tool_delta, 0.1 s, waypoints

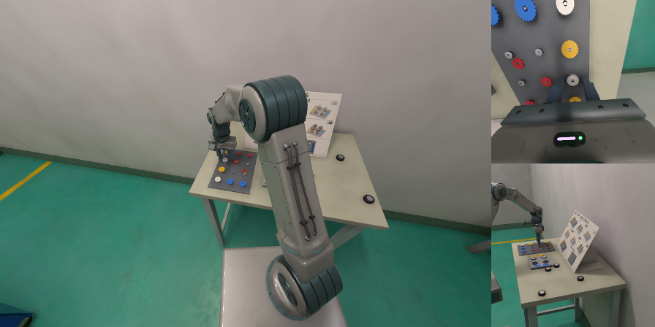R -97 551 531, 0 100 0, -98 0 19, 36. Base. Camera 582, 0 74 67, 100 0 0

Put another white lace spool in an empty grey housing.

R500500500500499500482 B500500500
